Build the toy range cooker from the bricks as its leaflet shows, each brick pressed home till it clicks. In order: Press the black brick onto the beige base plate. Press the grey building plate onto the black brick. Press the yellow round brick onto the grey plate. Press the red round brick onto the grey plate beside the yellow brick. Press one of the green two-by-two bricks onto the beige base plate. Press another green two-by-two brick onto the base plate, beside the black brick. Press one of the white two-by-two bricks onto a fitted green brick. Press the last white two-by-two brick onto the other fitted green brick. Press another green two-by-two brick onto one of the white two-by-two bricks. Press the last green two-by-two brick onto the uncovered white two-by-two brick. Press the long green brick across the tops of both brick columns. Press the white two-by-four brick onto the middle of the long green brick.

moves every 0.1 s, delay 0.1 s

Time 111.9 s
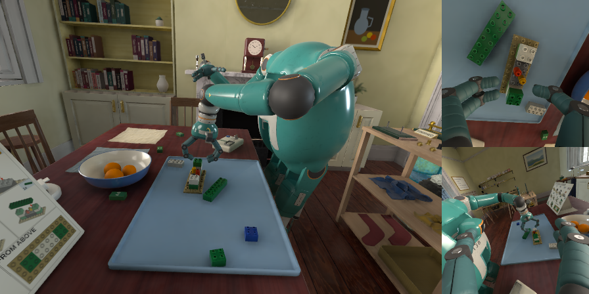C522 R486520517514511402405529489126t500425646i512574647m488574647e533556597 L486589418487599499405487472048t500534630i512468630m488469631e542521361

L507505464502481499500
L507505464501481499500
L508505464501480499500
L508504465501480499500
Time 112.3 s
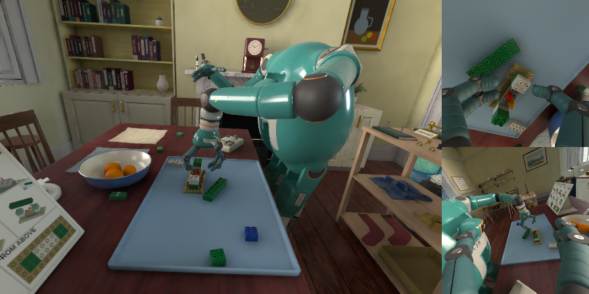C522 R486520517514511402405529489126t500425646i512574647m488574647e533556597 L489591402488599498417489446048t500533629i512468630m488468631e551519354

L508504465501481499500
L507504464501481500500
L507504464502481500500
L508504464502481499500
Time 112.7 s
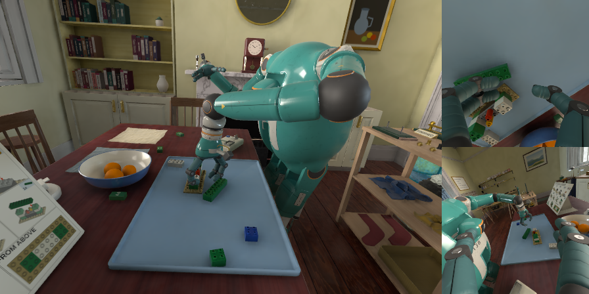C522 R486520517514511402405529489126t500425646i512574647m488574647e533556597 L492592387490599497436491424048t500533629i512468630m488468631e560517349

L508505464501481498500
L507505464501481499500
L507504464501481499500
L508504464502481499500
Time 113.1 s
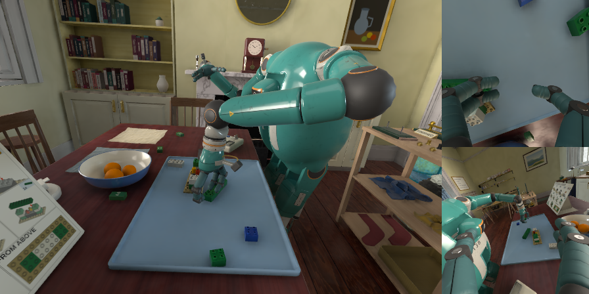C522 R486520517514511402405529489126t500425646i512574647m488574647e533556597 L496594371493600496460494409048t500533629i512468630m488468631e567515347

L508504464502481498500
L507504464501481498500
L507504465501481498500
L507504464501480499500e506496498
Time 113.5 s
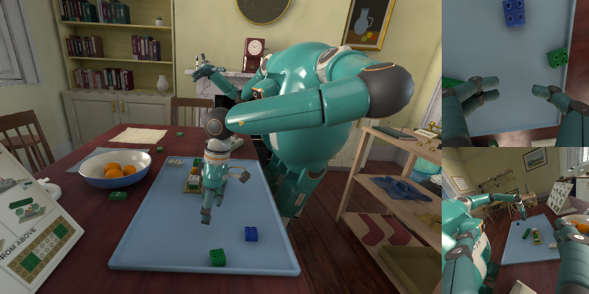C522 R486520517514511402405529489126t500425646i512574647m488574647e533556597 L499596356496600497487497401048t500533629i512468630m488468631e571514345

L508505464502481499500e504496498
L508506466502482498500
L506507469501483498500
L504508478500488499500
